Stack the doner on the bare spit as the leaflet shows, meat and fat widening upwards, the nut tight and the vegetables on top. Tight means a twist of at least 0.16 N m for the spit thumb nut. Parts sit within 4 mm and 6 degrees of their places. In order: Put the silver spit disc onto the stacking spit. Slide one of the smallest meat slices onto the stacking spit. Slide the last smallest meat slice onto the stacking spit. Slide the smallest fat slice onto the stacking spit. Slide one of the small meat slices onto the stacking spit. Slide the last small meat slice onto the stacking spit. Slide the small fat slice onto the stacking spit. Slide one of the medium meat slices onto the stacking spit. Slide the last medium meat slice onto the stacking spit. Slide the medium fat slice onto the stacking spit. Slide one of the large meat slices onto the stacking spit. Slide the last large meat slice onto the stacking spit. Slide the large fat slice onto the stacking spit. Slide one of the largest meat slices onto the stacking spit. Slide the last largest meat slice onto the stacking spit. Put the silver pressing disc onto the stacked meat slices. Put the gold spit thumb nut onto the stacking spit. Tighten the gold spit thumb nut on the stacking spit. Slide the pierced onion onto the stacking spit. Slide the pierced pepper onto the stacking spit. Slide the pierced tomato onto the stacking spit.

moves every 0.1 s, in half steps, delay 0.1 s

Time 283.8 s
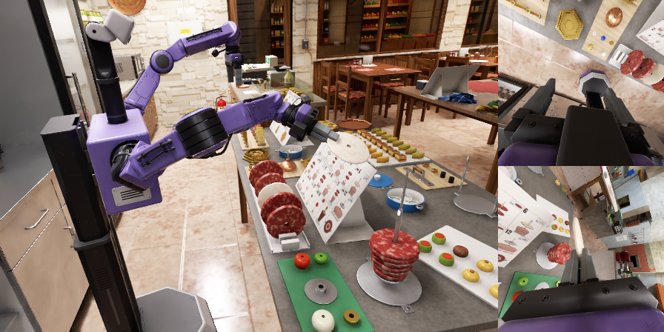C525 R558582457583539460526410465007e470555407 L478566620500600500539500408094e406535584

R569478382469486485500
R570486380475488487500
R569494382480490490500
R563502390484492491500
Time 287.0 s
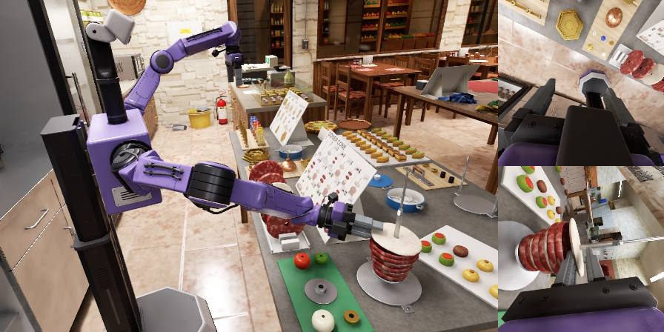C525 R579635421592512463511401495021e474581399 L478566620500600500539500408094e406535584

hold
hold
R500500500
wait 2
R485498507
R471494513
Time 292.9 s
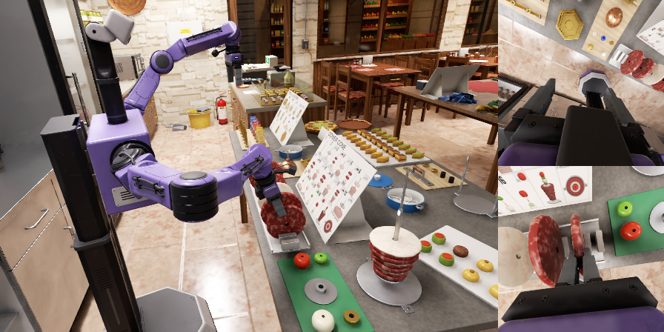C525 R517647468534594505515500401013e466582389 L478566620500600500539500408094e406535584

R502410501
R504386501
R509372502
R512364501e501468508
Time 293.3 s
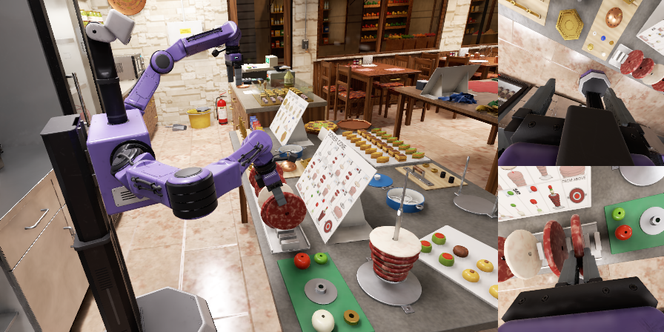C525 R518632468534594505515500401013e465578389 L478566620500600500539500408094e406535584

R513364499498500499500
R518380493492498494500
R522402487483492490500
R529430477473488485500
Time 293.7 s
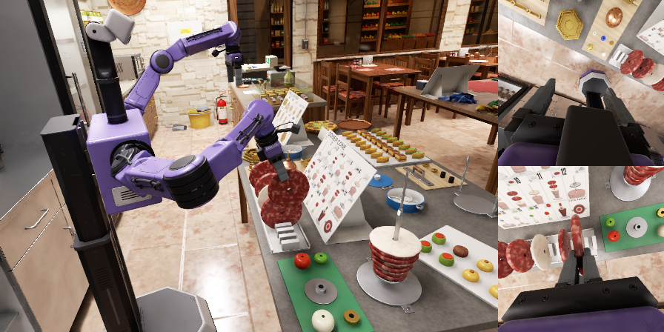C525 R520610467535594503515497401013e465571391 L478566620500600500539500408094e406535584

R536450472466484482500
R539464467463484480500
R540468465461484479500
R539468464461484479500
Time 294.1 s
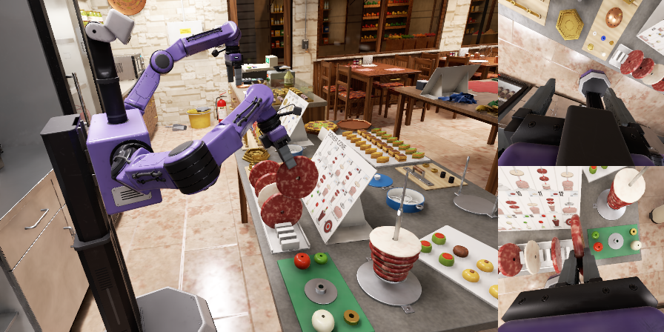C525 R525602463543590491522480405013e466567394 L478566620500600500539500408094e406535584

R538466466459482478500
R539466467459482478500
R539466467458482479500
R539466467460482480500
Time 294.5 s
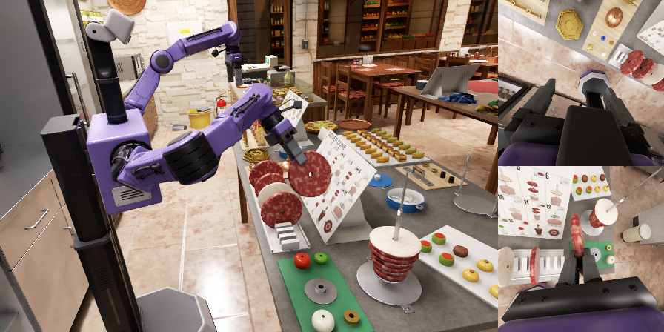C525 R532597457555580476527455415013e465563395 L478566620500600500539500408094e406535584

R538466468460482480500
R538466468461482479500
R540466470461482479500
R538464471461482479500
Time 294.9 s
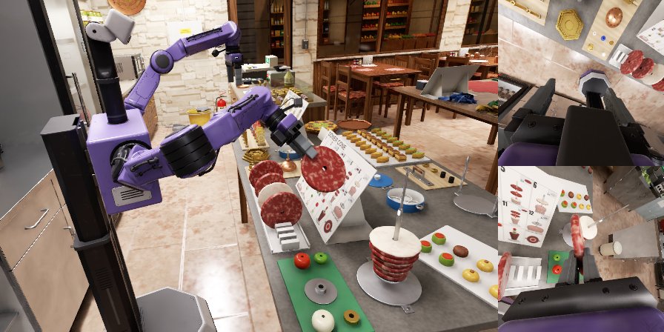C525 R539592451567565465529434431013e464560396 L478566620500600500539500408094e406535584

R538464471461484479500
R537462470461484479500
R537464470460484480500
R536462472460482480500
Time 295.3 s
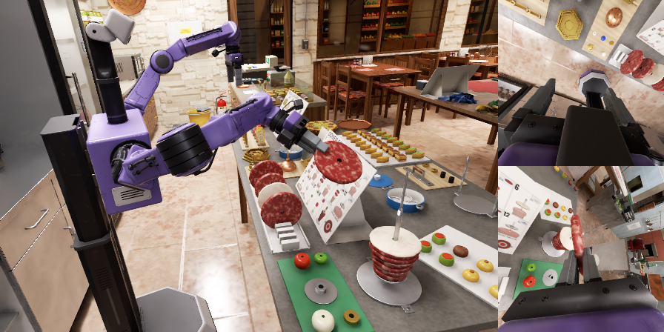C525 R546586446578548459525417451013e463559395 L478566620500600500539500408094e406535584

R538464471460482480500
R551466461461482479500
R566472447463484480500
R585480431470488483500
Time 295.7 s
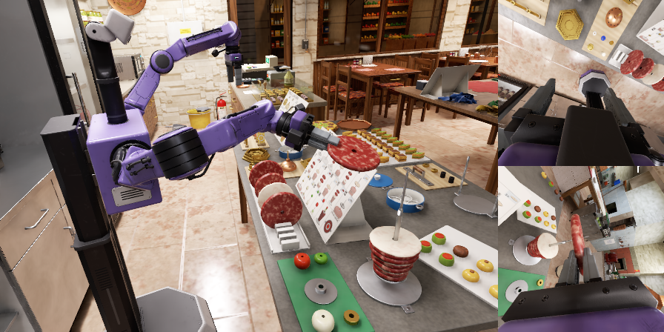C525 R553580441587528459519405475013e461560392 L478566620500600500539500408094e406535584

R595490421477490488500
R598498418483492490500
R588504423486494492500
R564516443492496494500
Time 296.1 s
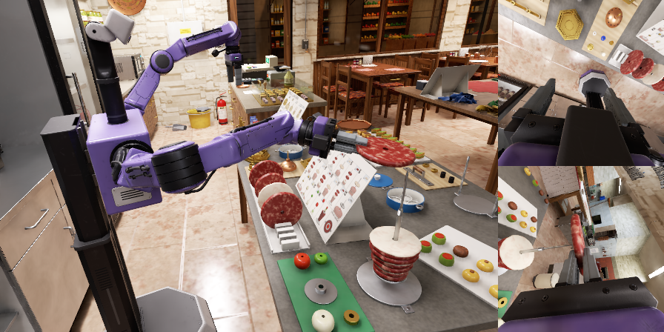C525 R569577429591515462512401492014e460566389 L478566620500600500539500408094e406535584

R538530466495498496500e508522499
R515532486
R505524496
R500512500
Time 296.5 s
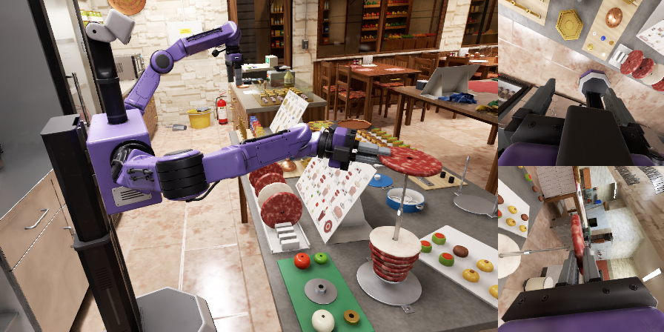C525 R578581421592511463510401496014e462570389 L478566620500600500539500408094e406535584

hold
hold
hold
R498508499
R497520500500500497500
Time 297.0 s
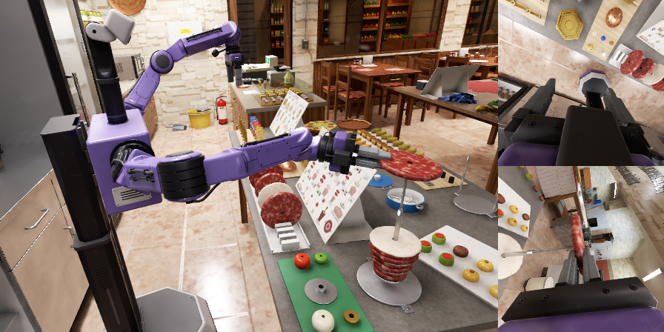C525 R578583421592511463510401496014e462570389 L478566620500600500539500408094e406535584

R497540500
R499554502
R503576500
R504592498
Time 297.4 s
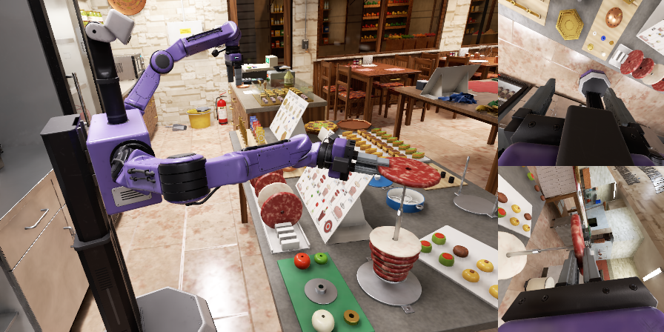C525 R577589421592510463509401496014e462571389 L478566620500600500539500408094e406535584

R504606498
R503606500
R500588500
R503566500
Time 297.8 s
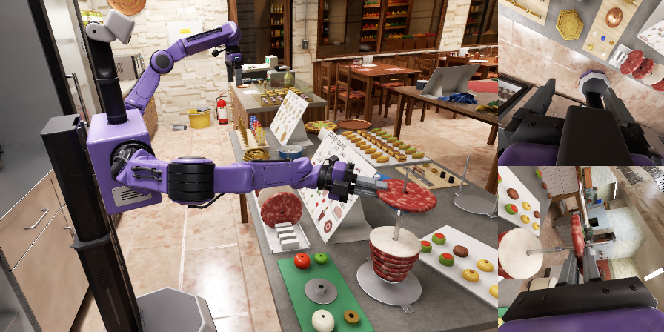C525 R578606421592510463509400496014e466574391 L478566620500600500539500408094e406535584

R500548500
R500540500
R501556498
R500560500
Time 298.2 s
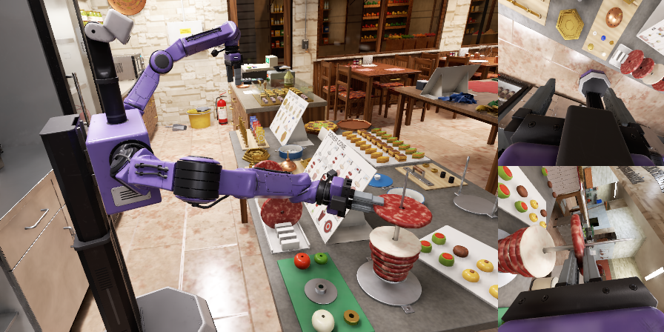C525 R578616421592510463509400496014e468575393 L477566620500600500539500408094e406535584

R500568500
R500570500
R500558500
R500544500500500500515
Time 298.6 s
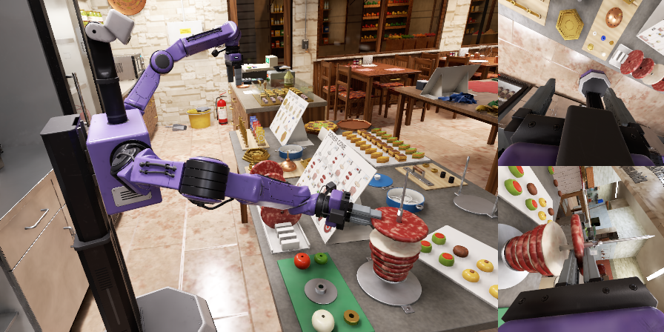C525 R578627421592510463509401496014e471577396 L478566620500600500539500408094e406535584

R500526500500500500505
hold
hold
hold
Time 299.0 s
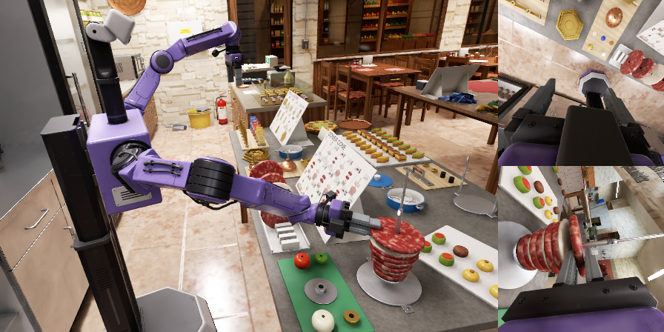C525 R578633421592510463509401496019e473579399 L478566620500600500539500408094e406535584

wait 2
R485496507
R469494512e487502483
R449486525503502502500
R438474537509504504500
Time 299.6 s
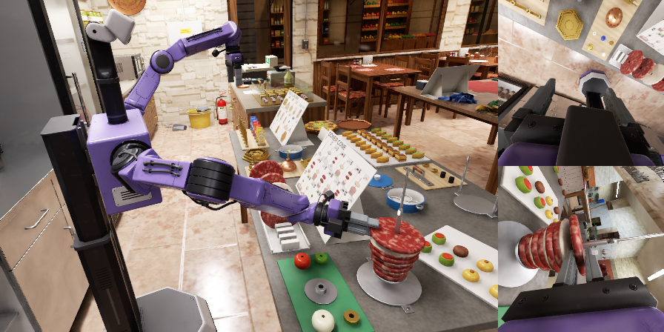C525 R576633422592510463509401496019e473578398 L478566620500600500539500408094e406535584

R434460553520508510500
R436452567531514515500
R436454580537518520500
R437462590541518522500
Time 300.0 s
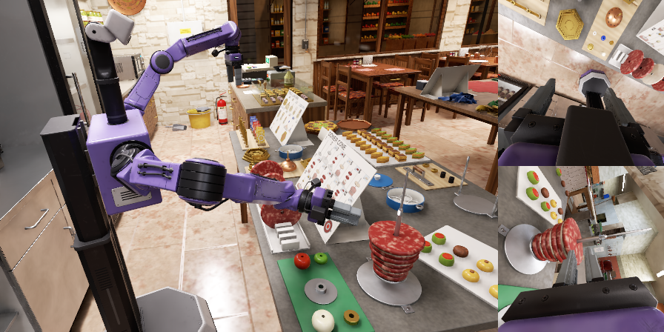C525 R565627429590518461514402486019e469576394 L478566620500600500538500408094e406535584

R432478599541518522500
R430490605542518521500
R427500610542520521500
R424506613541520522500
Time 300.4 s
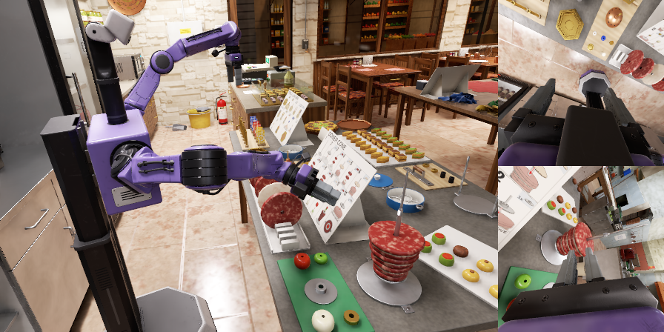C525 R552622448581541459523412458019e473569402 L478566620500600500539500408094e406535584

R424508618541520522500
R422510619541518522500e531494560
R422508619542518521500
R424510618543518522500
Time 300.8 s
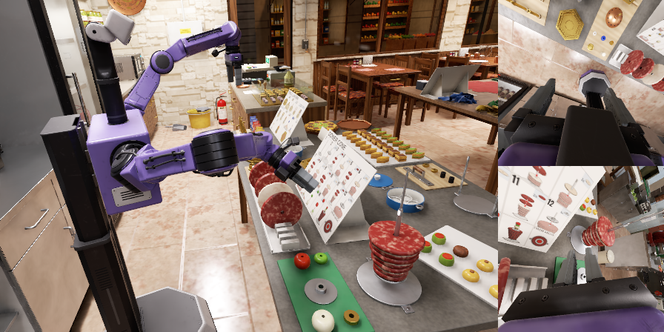C525 R541623465572558462527426439019e477566410 L478566620500600500539500408094e406535584

R424508618543518522500
R424508620542518524500
R423508622542518524500
R423508622542518524500
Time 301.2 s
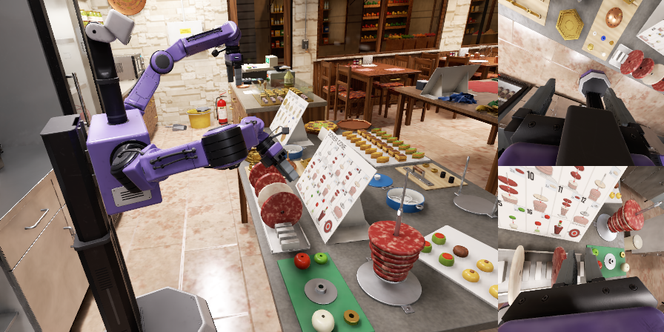C525 R528624485560575471528447420019e481567420 L478566620500600500539500408094e406535584

R423506622543518522500
R423506622542518521500
R423504622542518521500
R424508620542518521500e518546560
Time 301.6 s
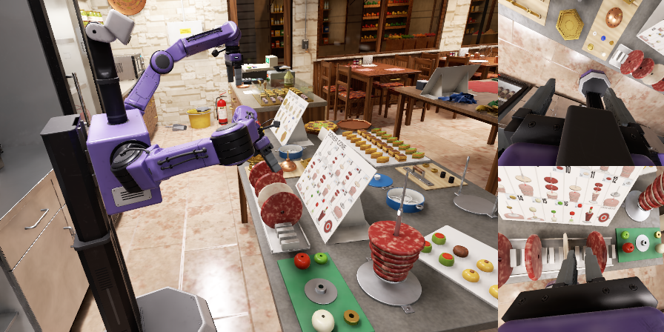C525 R515625505548587485524471407019e485570430 L478566620500600500539500408094e406535584

R437520610537516520500
R453538595533514516500
R481552563522508511500
R501558536512504507500
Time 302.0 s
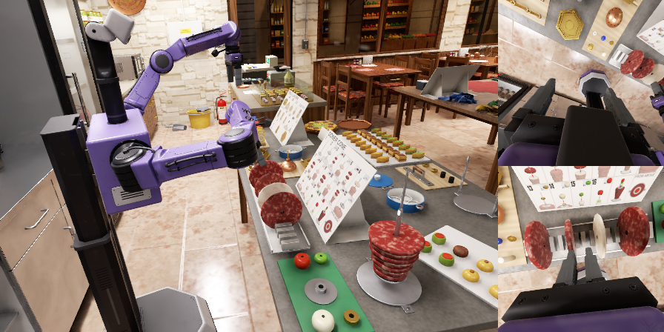C525 R504628524537593500516494402019e487578440 L478566620500600500539500408094e406535584

R512548514
R509534504
R504516501
hold
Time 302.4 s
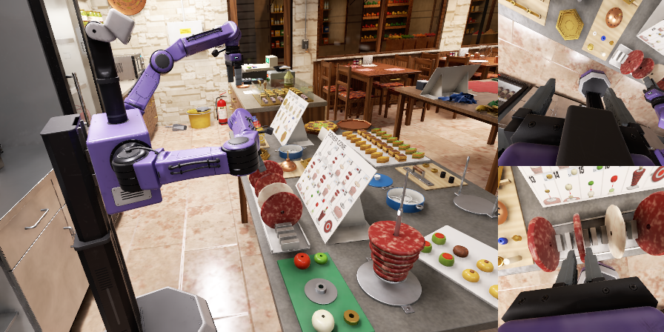C525 R504637529534594505514500401019e488585442 L478566620500600500539500408094e406535584

R500502500
hold
hold
hold
R504508501
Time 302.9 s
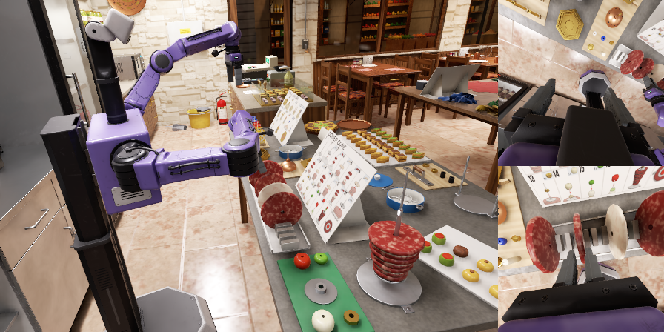C525 R504637529534594505515500401019e488585442 L478566620500600500539500408094e406535584

R509520502
R514540501
R519552501
R519550501
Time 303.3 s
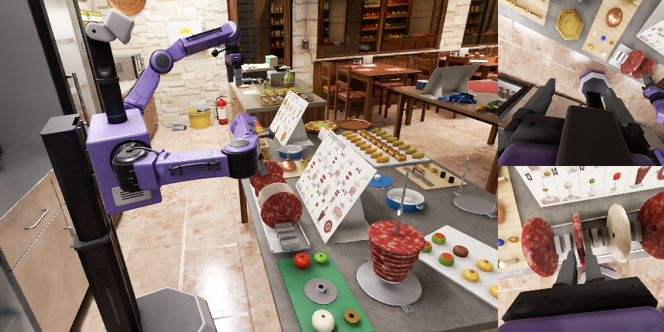C525 R506642529534594505515500401019e488586443 L478566620500600500539500408094e406535584

R515540503
R508522503
hold
R500502500
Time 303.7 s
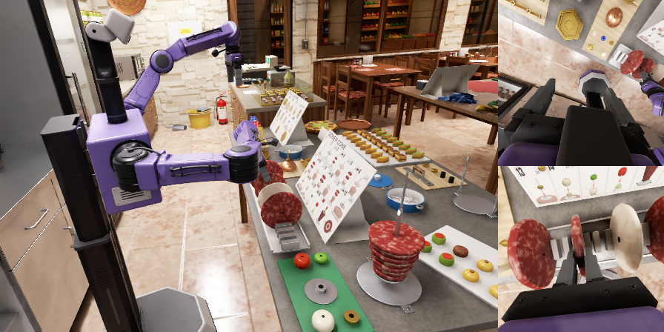C525 R508648530534594505515500401019e488590443 L478566620500600500539500408094e406535584

R498500499500502500481
hold
hold
hold
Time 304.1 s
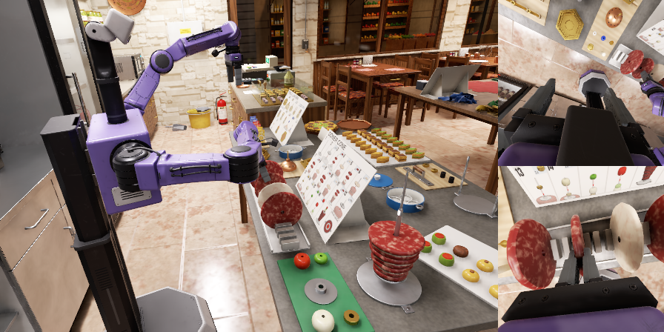C525 R508648530534594505514500401013e488590443 L478566620500600500539500408094e406535584

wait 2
R500486500
R501468498
R503436500
R503410500
R504386501501500498500
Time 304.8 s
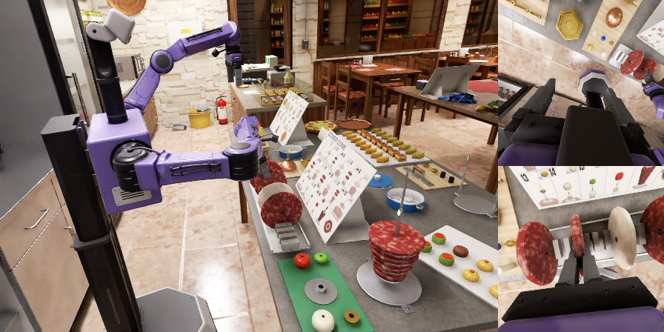C525 R509642530534594505514500401014e488588443 L478566620500600500539500408094e406535584

R507370500
R510362500
R514364495498498499500
R523380475489494495500
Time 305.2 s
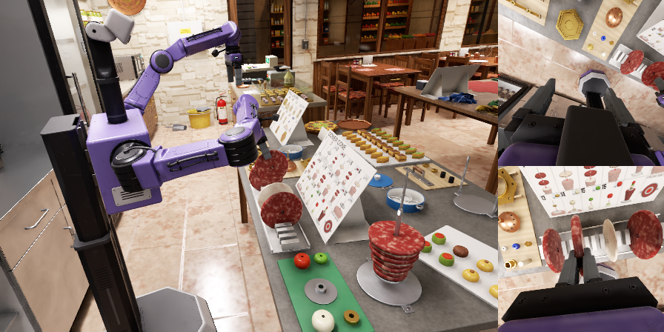C525 R510617529534594505514500401013e486574443 L478566620500600500539500408094e406535584

R535402449478490489500e482436487
R547430425470488483500
R553450410464486481500
R555464404461484479500
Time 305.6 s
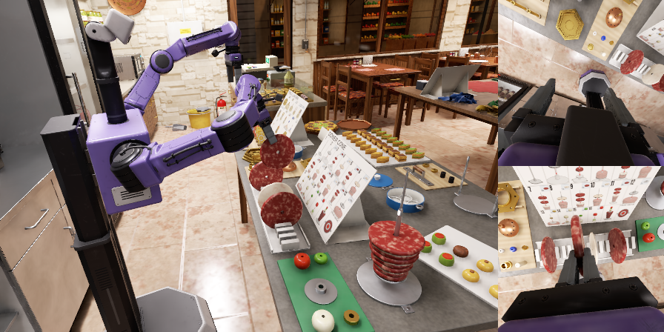C525 R516604521540592496519487403013e484566441 L478566620500600500539500408094e406535584

R557468403460482480500
R557468403460482480500
R557468403460482480500
R557468403459482478500
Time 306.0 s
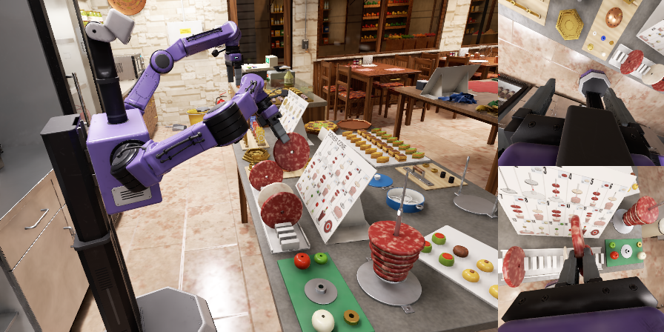C525 R526599504551583480526463411013e481558434 L478566620500600500539500408094e406535584

R558468404459482478500
R557468405459484478500
R557466405460484480500
R556466407460484480500
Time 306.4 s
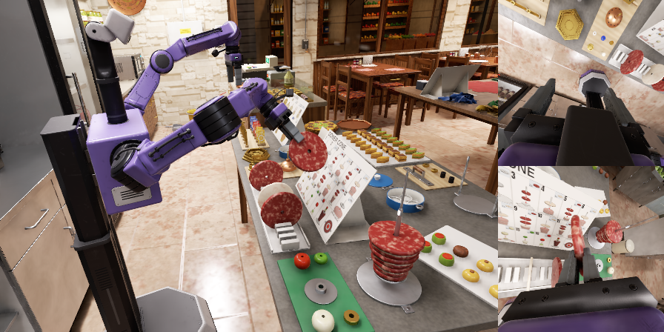C525 R536593488564570468528440425013e477553426 L478566620500600500539500408094e406535584

R556466407460482480500
R556466407458482479500
R556464407458482479500
R555464409459482478500e479510445
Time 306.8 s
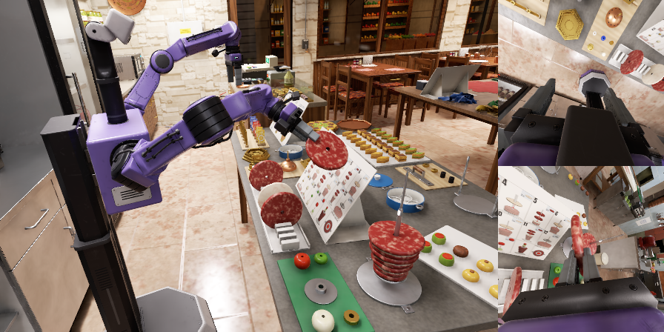C525 R547587470576551460526419448013e472551416 L478566620500600500539500408094e406535584

R555464409461482479500e479518440
R555466409461484479500
R556466407460484480500
R559470402463484480500
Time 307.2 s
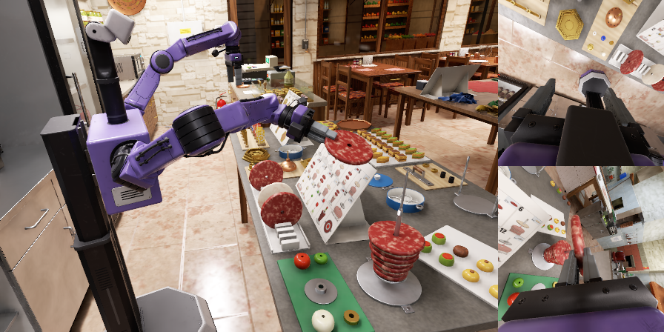C525 R557581454585531458520407471013e468554405 L478566620500600500539500408094e406535584

R564472396466486482500
R567482388473488485500
R570490385478492489500
R567500388484492491500
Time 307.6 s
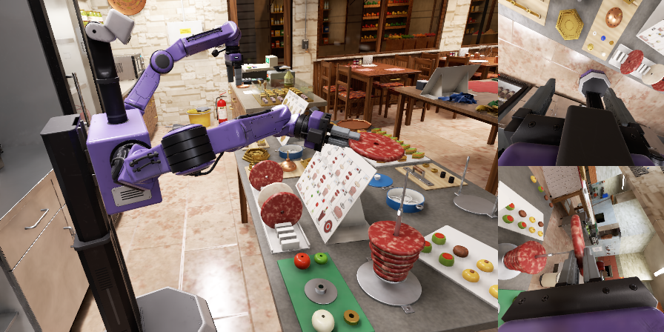C525 R567577438590518461514402487014e464559397 L478566620500600500539500408094e406535584

R562504399486494492500
R544518426
R528530456494498495500
R510532483
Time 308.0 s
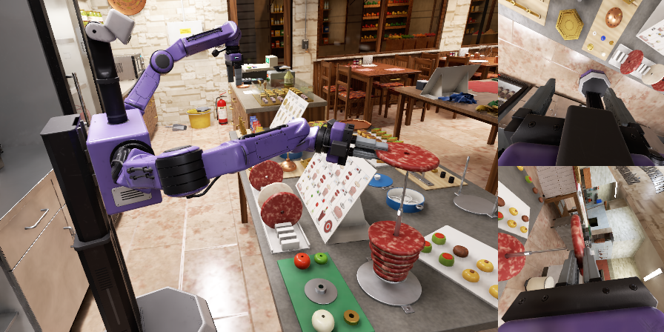C525 R577579422592512463511401495014e462567389 L478566620500600500539500408094e406535584

R504524495
R500512500
hold
hold
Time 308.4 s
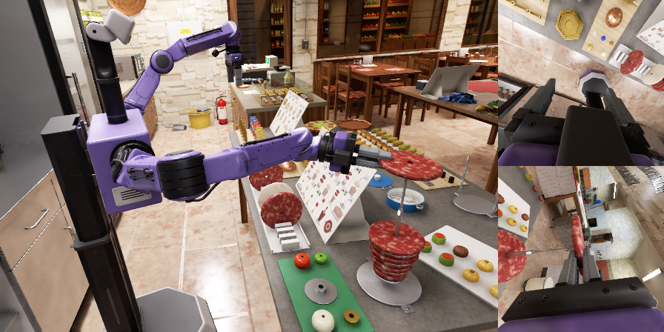C525 R578583421592511463510401496014e462570389 L478566620500600500539500408094e406535584

hold
R498508503
R498522503
R498542503
R500562500
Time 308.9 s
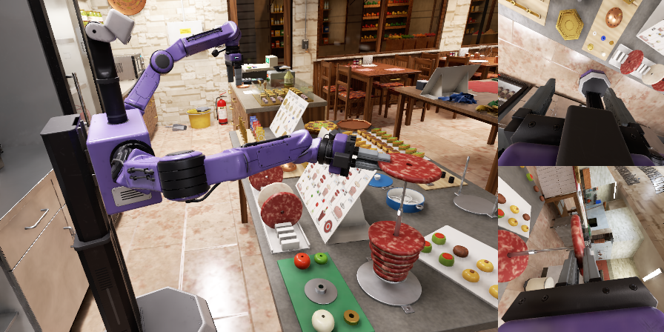C525 R578585421592510463510401496014e462570389 L478566620500600500539500408094e406535584

R501586498e514522505
R504606498e518526509
R504612498
R501606498
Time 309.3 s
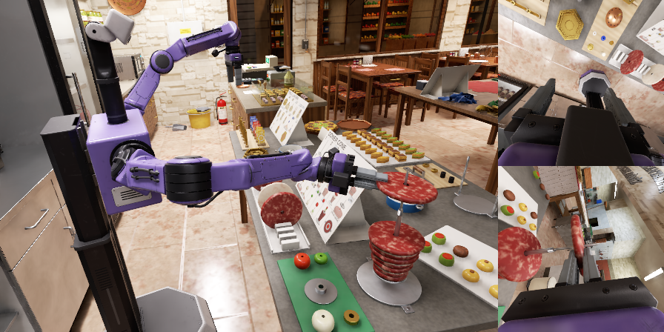C525 R578603421592510463509401496014e465574390 L478566620500600500539500408094e406535584

R500582500
R500562500
R499546502
R498550499
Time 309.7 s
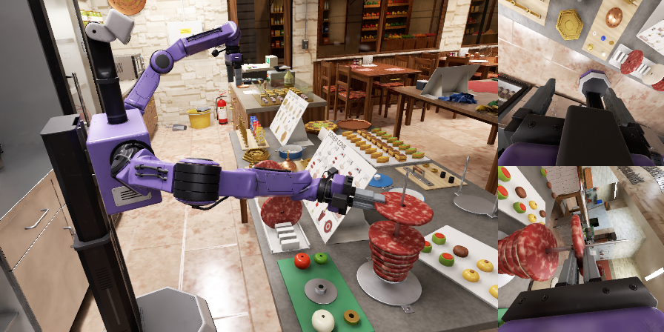C525 R578614421592510463509400496014e467575392 L478566620500600500538500408094e406535584

R500554500
R498562499
R497558500
R497548500500500500514
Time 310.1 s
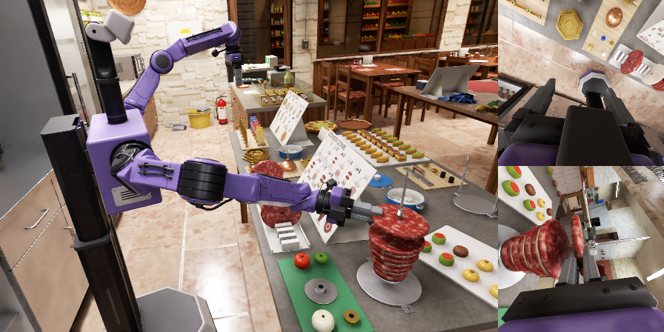C525 R578624421592510463509401496014e470577395 L478566620500600500539500408094e406535584

R500528500500500500505
hold
hold
hold
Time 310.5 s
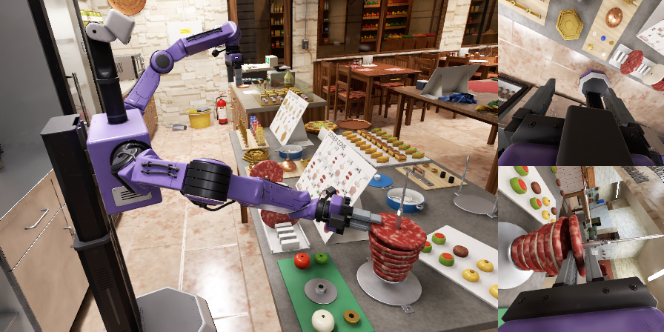C525 R578629421592510463510401496019e472578397 L478566620500600500539500408094e406535584

R499500502
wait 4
R486496505
R472494512
R452490522502502501500
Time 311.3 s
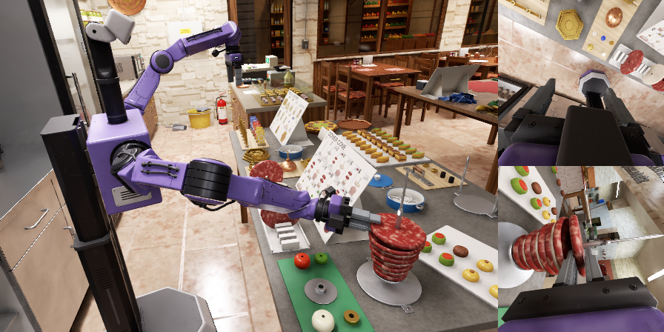C525 R577629422592511463510401496019e472578397 L478566620500600500539500408094e406535584

R440484531506504502500
R439476542515508506500
R444470553526512512500
R447470563533514516500
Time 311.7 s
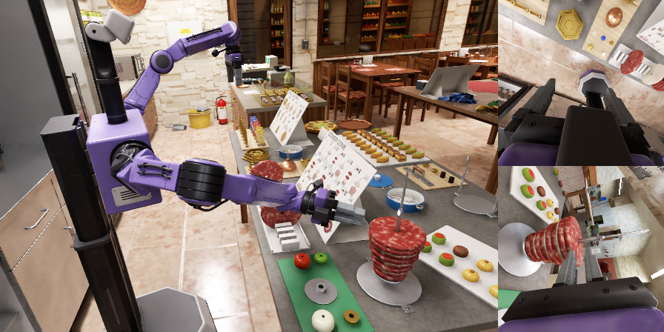C525 R566625428591516461513402488019e469576394 L478566620500600500539500408094e406535584

R444474570537516520494
R440482575537518520500
R436490577539518521500
R434498580539518521500
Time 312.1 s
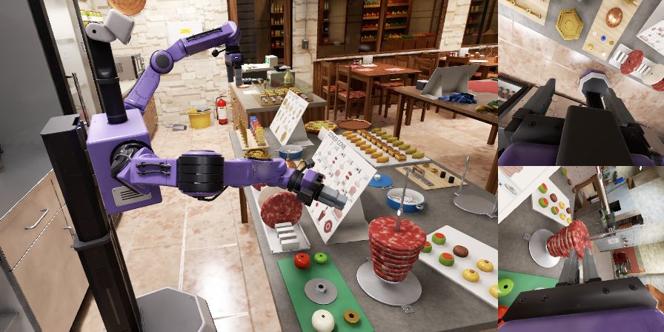C525 R558622439585533458520407468013e469572395 L478566620500600500539500408094e406535584

R432504582539518521500
R434508583539518521500e519488531
R431510584539518521500
R431510584540518520500
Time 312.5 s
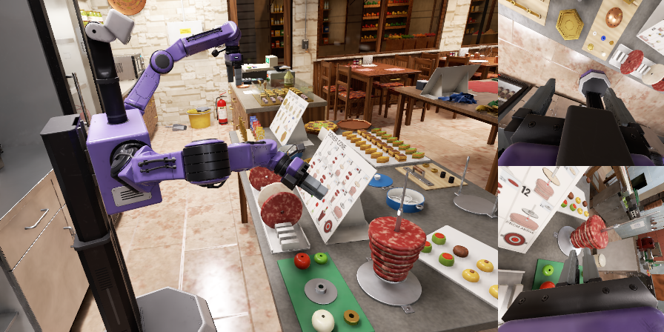C525 R545623454574554461527422443013e473568402 L478566620500600500539500408094e406535584

R430508585540518520500
R432508586539518521500
R432508586539516521500
R432508586539516521500
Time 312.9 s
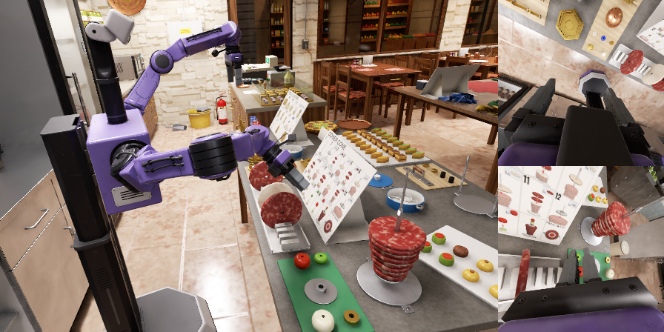C525 R534624467565568467528438427013e475567406 L478566620500600500539500408094e406535584

R432508586539518521500
R431506588539518521500
R432506589540518520500
R431506588542516521500
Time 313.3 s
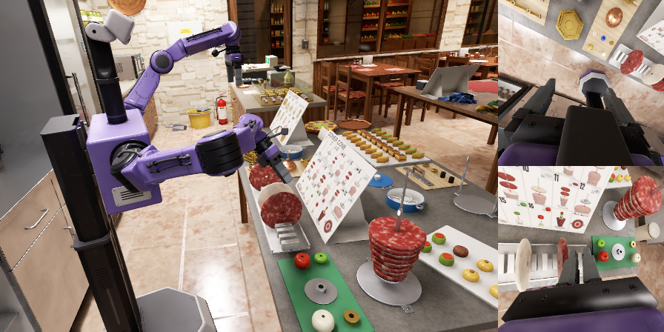C525 R523625482553582478526459412013e478568411 L478566620500600500539500408094e406535584

R432506589542516521500
R432506589541516522500e519534524
R435508586539518521500
R450524575534516518500
